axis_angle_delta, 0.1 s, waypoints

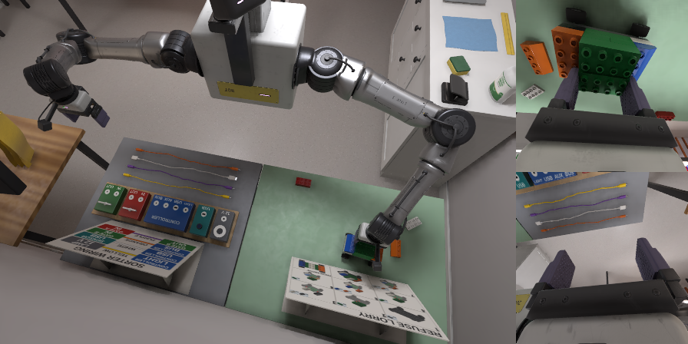R 316 -448 435, 0 0 -100, 0 -100 0, 94. L 419 493 93, 0 0 -100, -8 -100 0, 62. Camera 689 230 1110, -40 -16 -90, -23 97 -7

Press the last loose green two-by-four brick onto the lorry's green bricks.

right position: 0.0 -0.1 0.0; rotation: -0.14 0.07 -0.99 0.4
left position: -0.2 -0.2 -1.0; rotation: -0.21 0.16 0.97 0.6; gripper: 5.2
